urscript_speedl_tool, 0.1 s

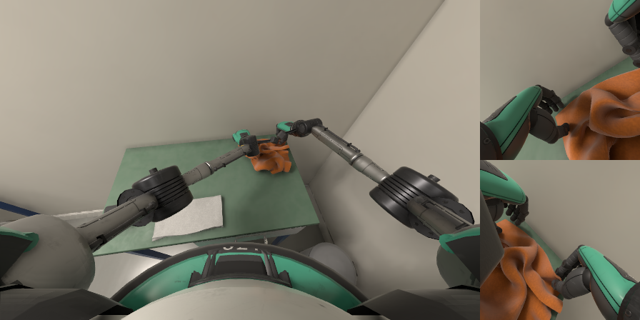R 192 579 543, -3 100 9, -38 -9 92, 0, tips 15 32 125, 21 47 124, 5 47 125, -13 47 122, -27 49 110. L 22 598 527, -6 97 24, 21 24 -95, 33, tips 15 -25 124, 21 -74 125, 4 -74 125, -12 -74 122, -28 -76 109. Base. Head 0 53. Camera 1420, 0 81 59, 100 0 0

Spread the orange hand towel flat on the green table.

speedl(in_tool([0.000, 0.000, 0.000, 0.00, 0.00, 0.00]), a=5) # right
rq_move(255) # right
set_thumb([0.000, 0.000, 0.000]) # right
set_index([0.000, 0.000, 0.000]) # right
set_middle([0.000, 0.000, 0.000]) # right
set_ring([0.000, 0.000, 0.000]) # right
set_little([0.000, 0.000, 0.000]) # right
speedl(in_tool([-0.012, 0.013, 0.003, -0.31, 0.00, 0.01]), a=5) # left
rq_move(115) # left
set_thumb([0.000, 0.023, -0.003]) # left
set_index([0.000, 0.000, 0.000]) # left
set_middle([0.000, 0.000, 0.000]) # left
set_ring([0.000, 0.000, 0.000]) # left
set_little([-0.001, -0.013, 0.001]) # left
set_base([0.000, 0.000, 0.00])
set_head([0.00, 0.00])
